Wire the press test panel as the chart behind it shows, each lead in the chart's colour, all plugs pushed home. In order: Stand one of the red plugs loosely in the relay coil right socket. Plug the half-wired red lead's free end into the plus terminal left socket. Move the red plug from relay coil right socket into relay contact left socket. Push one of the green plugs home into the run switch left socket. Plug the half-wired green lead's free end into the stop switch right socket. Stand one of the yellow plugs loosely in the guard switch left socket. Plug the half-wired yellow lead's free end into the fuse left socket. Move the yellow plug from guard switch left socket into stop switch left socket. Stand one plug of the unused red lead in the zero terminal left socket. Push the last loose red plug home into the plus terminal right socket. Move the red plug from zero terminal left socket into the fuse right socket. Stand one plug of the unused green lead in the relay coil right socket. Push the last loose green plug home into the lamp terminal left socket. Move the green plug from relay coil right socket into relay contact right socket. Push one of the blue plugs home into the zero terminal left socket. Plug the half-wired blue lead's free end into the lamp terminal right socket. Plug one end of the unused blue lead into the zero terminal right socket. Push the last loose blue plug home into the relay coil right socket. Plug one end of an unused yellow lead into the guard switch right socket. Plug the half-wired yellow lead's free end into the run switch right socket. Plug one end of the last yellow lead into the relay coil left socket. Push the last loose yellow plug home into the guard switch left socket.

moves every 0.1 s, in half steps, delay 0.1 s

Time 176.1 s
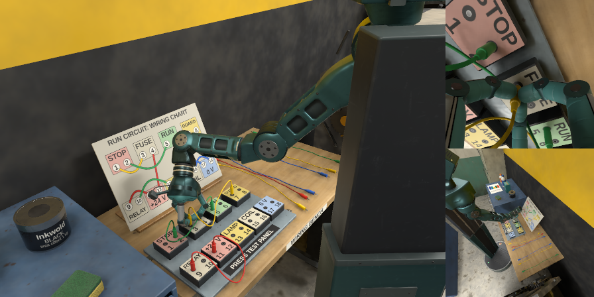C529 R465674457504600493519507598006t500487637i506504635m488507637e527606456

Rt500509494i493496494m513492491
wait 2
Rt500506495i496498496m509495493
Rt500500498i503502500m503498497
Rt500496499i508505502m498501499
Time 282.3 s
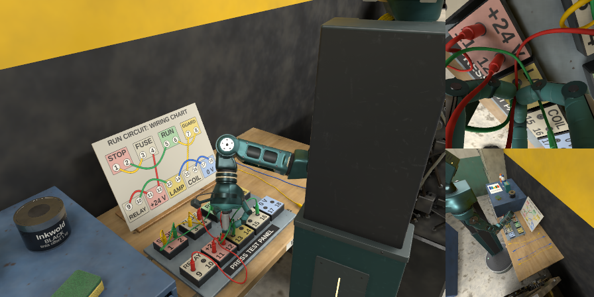C529 R497672445507600496520503598006t500486637i504502633m486508638e561620450

R502512501
hold
hold
hold
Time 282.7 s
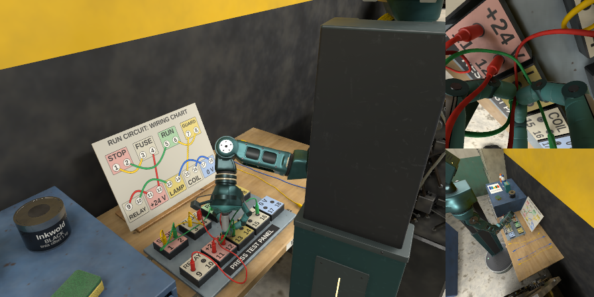C529 R497673445508600495520503598006t500486637i504502633m487508638e561620450

hold
hold
hold
hold
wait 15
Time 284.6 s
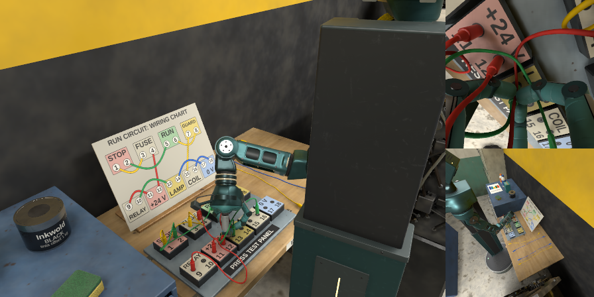C529 R497673446508600495520503598006t500486637i504502633m487508638e561620450

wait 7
Rt500506495i499500498m510494493
Rt500500498i506504502m503498497
Rt500496499i511506503m498501499
Rt500496500i512507504m497502500
Rt500496500i508504502m496502500
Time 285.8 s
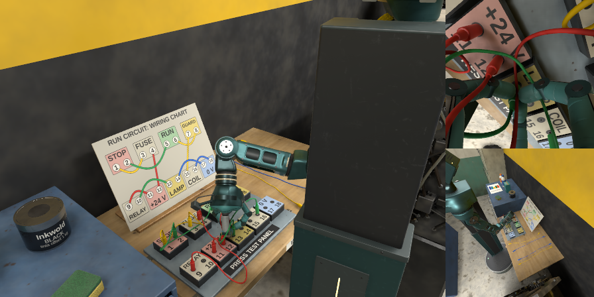C529 R498674446508600495520503598013t500484636i511506635m486508636e561620450

Rt500498500i503502501m498501500
hold
R501498498502500501500t500498500i502501500m498501500
R503492497506500508500i503501500
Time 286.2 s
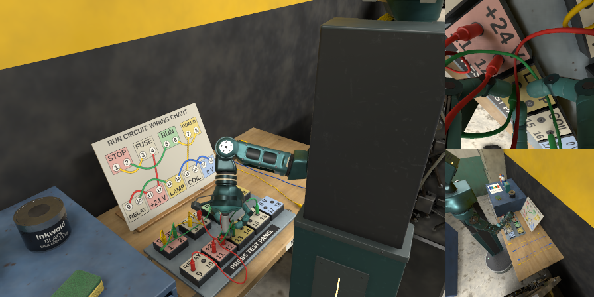C529 R498674446508600496520503598021t500481636i516509637m484509637e561620450

R505484494508500515500t500498500m498501500
R509482492507500511500
R509482492
hold
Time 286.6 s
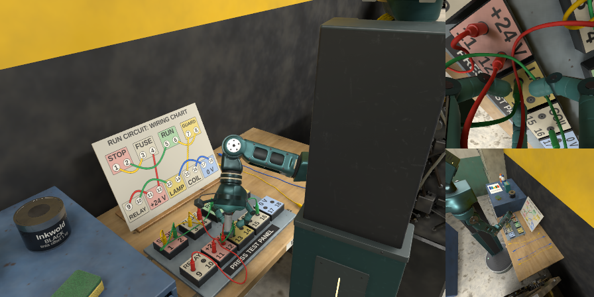C529 R499670444500600500520500598026t500479636i518511637m482511637e566622448

hold
hold
hold
R500508500t500503499i496498498m504498498
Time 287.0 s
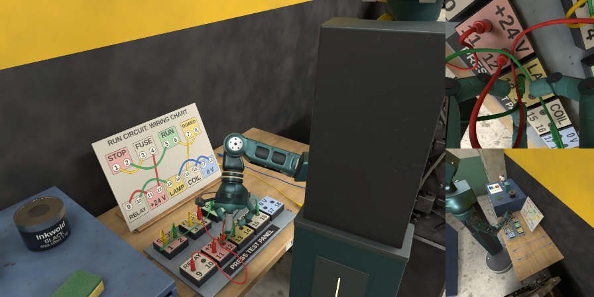C529 R499670444501600500520500598026t500479636i518511637m482511637e566622448

R500516500499500502500t500510494i487493491m513493491
R500520500t500517489i479488482m521488482
R500520500t500519487i477487479m523487479
R500514500t500513493i483490487m517490487
